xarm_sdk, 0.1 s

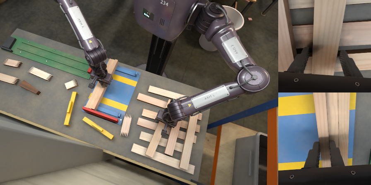R 461 -97 78, 0 0 -100, 27 -96 0, 18. L 438 322 35, 0 0 -100, 16 -99 0, 59. Base. Camera 699 261 933, -35 -17 -92, -57 82 6
right.set_servo_cartesian([460.6, -97.3, 78.0, -179.9, -0.2, 15.9])
right.set_gripper_position(141)
left.set_servo_cartesian([437.7, 321.9, 35.0, -179.8, -0.1, 9.1])
left.set_gripper_position(458)
base.move(0.0, 0.0, 0.0)

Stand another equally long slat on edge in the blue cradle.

right.set_servo_cartesian([464.2, -97.3, 77.4, -180.0, -0.2, 16.1])
right.set_gripper_position(3)
left.set_servo_cartesian([436.9, 322.1, 33.9, -179.8, -0.1, 9.1])
base.move(-0.1, 0.0, 0.0)
